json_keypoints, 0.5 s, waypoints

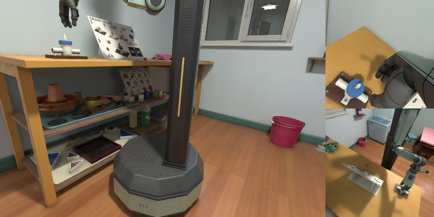R 468 113 973, -4 2 -100, 93 -36 -4, 43, tips 20 25 149, 31 87 150, 8 88 150, -14 48 80. Base. Camera -214 868 836, 22 -92 -31, -97 -25 5
{"arm": {"points": [472.3, 111.1, 1092.7, 438.2, 124.5, 974.1, 497.2, 101.8, 971.5], "thumb": [19.6, 25.1, 148.7], "index": [30.7, 87.2, 149.9], "middle": [8.2, 87.5, 149.9], "ring": [-13.5, 48.2, 79.9]}, "base": [0.0, 0.0, 0.000]}

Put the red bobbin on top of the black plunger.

{"arm": {"points": [431.6, -70.1, 1081.6, 371.6, -58.0, 974.0, 428.8, -69.7, 957.9], "thumb": [19.0, 26.6, 148.9], "index": [30.2, 86.1, 150.4], "middle": [8.2, 86.4, 150.0], "ring": [-13.5, 48.2, 79.6]}}
